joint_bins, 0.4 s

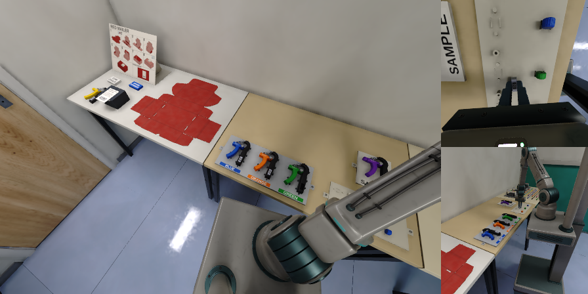R joints 43 39 -10 120 17 22 28, 331 -337 852, 0 -1 -100, -100 8 0, 11. Torso joints 564. Base. Camera -9 170 1562, 53 16 -84, 29 -96 0

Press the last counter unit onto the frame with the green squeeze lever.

117 97 136 153 105 132 99 0 128 128 128 128
